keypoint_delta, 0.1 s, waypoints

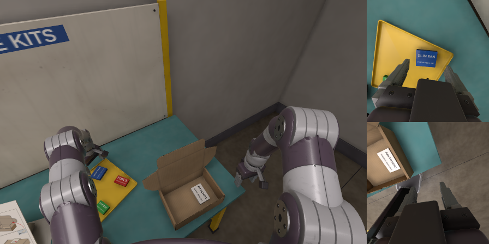R 262 715 370, -1 100 -1, 95 1 32, 60. L -458 808 507, -8 100 2, 38 1 93, 91. Base. Camera 894, 0 70 71, 100 0 0

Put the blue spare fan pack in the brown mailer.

R500500500500500501501500499 L494514489555499466461501554 B500500500
